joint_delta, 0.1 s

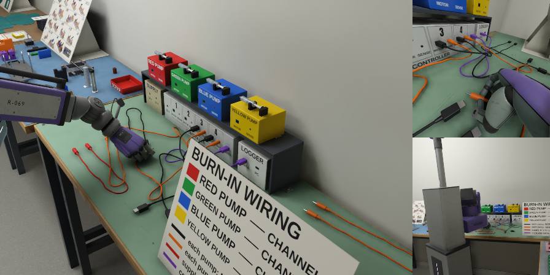R joints -45 61 10 -53 -54 138, 504 281 796, 37 28 -88, 60 -80 0, 0, tips 19 36 104, 20 57 103, 7 32 74, -8 28 68, -16 30 58. Torso joints 704. Base. Camera 483 -861 1530, 16 84 -51, 98 -20 -1

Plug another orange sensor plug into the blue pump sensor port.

R502523497513480483500t500508495i501492495m500500497r500500497l501501500 B500500500
